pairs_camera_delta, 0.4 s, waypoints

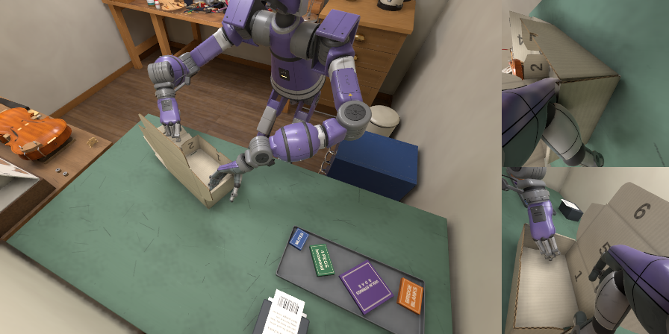R -261 -112 846, 3 73 69, 21 67 -71, 34, tips 16 13 109, 15 81 110, 6 43 74, -10 40 66. L -95 94 826, -31 93 17, 72 35 -60, 74, tips 15 -6 124, 16 -102 123, 4 -88 125, -13 -88 121. Base. Camera 747, 0 -60 -80

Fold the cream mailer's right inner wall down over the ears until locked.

R: position x=-1 y=+1 z=+0 rotation rx=+0.1 ry=+0.0 rz=+0.0 grip=+19 thumb thumb_x=+3 thumb_y=-13 thumb_z=+13 index index_x=+2 index_y=+17 index_z=+14 middle middle_x=-2 middle_y=+16 middle_z=+36 ring ring_x=-1 ring_y=+3 ring_z=+28 | L: position x=+2 y=+7 z=+10 rotation rx=-0.5 ry=+1.6 rz=-0.9 grip=-5 thumb thumb_x=+0 thumb_y=+1 thumb_z=+0 index index_x=+11 index_y=+11 index_z=+2 middle middle_x=+0 middle_y=+0 middle_z=+0 ring ring_x=+0 ring_y=+0 ring_z=+0 | base forward=+0 left=+0 turn_left=+0.0
